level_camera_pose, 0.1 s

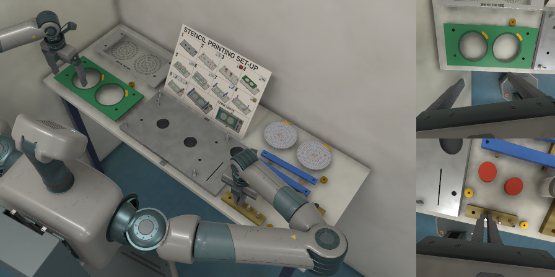R 111 1296 621, 0 100 1, 84 0 -55, 9. L -538 1180 1096, 0 100 0, 89 0 -46, 128. Base. Camera 1339, 0 83 56, 100 0 0
R528824405500600501584500445009 L366795524500600500589500454128 B500500500

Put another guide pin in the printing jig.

R528823405500600501584500445000
